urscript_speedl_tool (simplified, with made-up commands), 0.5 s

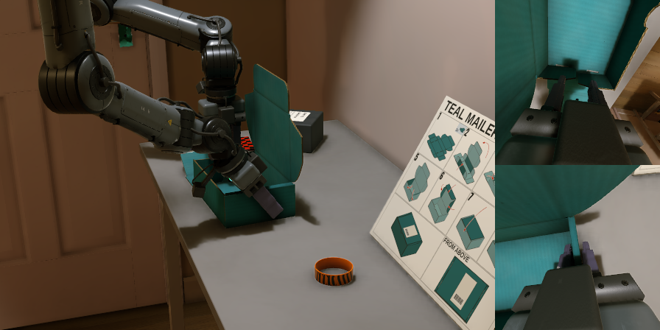R 25 678 1534, 56 81 14, 34 -7 -94, 21. L -75 630 1740, 0 100 0, -94 0 -33, 45. Base. Camera 706, -1 36 93, 100 4 0

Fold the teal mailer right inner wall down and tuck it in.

right: speedl(in_tool([0.012, 0.000, -0.009, 0.00, 0.00, 0.00]), a=5)
right: rq_move(199)
left: speedl(in_tool([0.000, 0.000, 0.000, 0.00, 0.00, 0.00]), a=5)
left: rq_move(131)
set_base([0.000, 0.000, 0.000])
